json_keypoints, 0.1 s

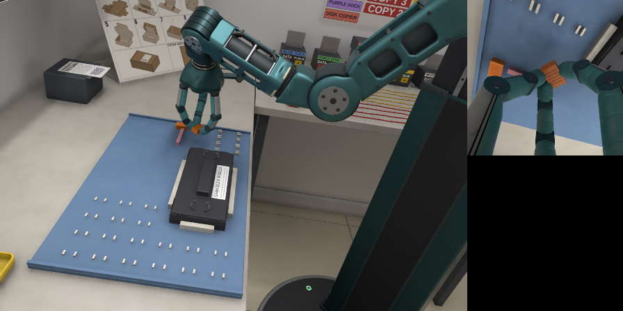R 311 -417 883, 4 -3 -100, 74 67 1, 12, tips 0 -8 152, 23 13 154, -7 4 153. Base. Camera 769 194 1296, -59 -60 -54, -77 62 14
{"arm": {"points": [306.6, -414.3, 1002.7, 299.6, -428.1, 882.6, 323.3, -406.8, 883.0], "thumb": [0.0, -8.1, 152.4], "index": [22.7, 13.1, 153.7], "middle": [-7.2, 4.2, 152.9]}, "base": [0.0, 0.0, 0.000]}

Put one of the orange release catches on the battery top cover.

{"arm": {"points": [312.8, -415.0, 1010.3, 325.6, -434.6, 892.2, 342.2, -423.5, 893.8], "thumb": [0.0, -2.8, 149.7], "index": [12.8, 7.1, 149.7], "middle": [-0.9, 0.6, 149.2]}, "base": [0.1, 0.0, 0.000]}
